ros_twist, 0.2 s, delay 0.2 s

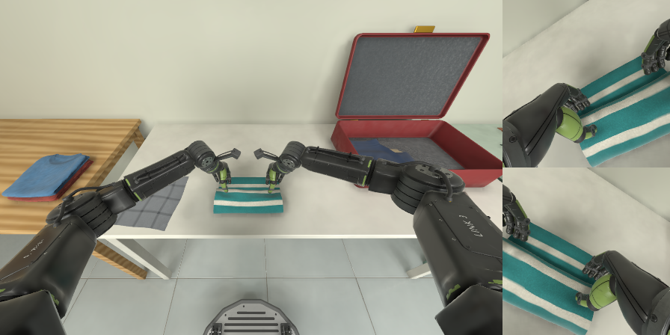R 550 -73 57, -28 20 -94, 96 0 -29, 41, tips 15 19 124, 21 75 125, 4 75 125, -13 75 122, -28 77 109. L 551 98 60, -27 -19 -94, -96 1 27, 40, tips 15 -20 124, 21 -74 125, 4 -75 125, -13 -75 122, -28 -77 109. Base. Head 0 46. Camera 106 0 625, 69 0 -72, 0 -100 0

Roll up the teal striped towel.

right_twist: {linear: {x: -0.032, y: -0.004, z: 0.048}, angular: {x: 0.04, y: -0.58, z: 0.00}}
right_gripper: {position: 0.051}
right_thumb: {thumb_x: 0.000, thumb_y: -0.011, thumb_z: 0.000}
right_index: {index_x: 0.000, index_y: 0.013, index_z: 0.000}
right_middle: {middle_x: 0.000, middle_y: 0.013, middle_z: 0.000}
right_ring: {ring_x: 0.000, ring_y: 0.013, ring_z: 0.000}
right_little: {little_x: 0.000, little_y: 0.007, little_z: 0.000}
left_twist: {linear: {x: -0.035, y: -0.003, z: 0.050}, angular: {x: 0.01, y: -0.53, z: 0.00}}
left_gripper: {position: 0.051}
left_thumb: {thumb_x: 0.000, thumb_y: 0.011, thumb_z: 0.000}
left_index: {index_x: 0.000, index_y: -0.009, index_z: 0.000}
left_middle: {middle_x: 0.000, middle_y: -0.009, middle_z: 0.000}
left_ring: {ring_x: 0.000, ring_y: -0.009, ring_z: 0.000}
left_little: {little_x: 0.002, little_y: -0.009, little_z: 0.000}
cmd_vel: {linear: {x: 0.000, y: 0.000}, angular: {z: 0.00}}
head: {pan: 0.00, tilt: 0.00}
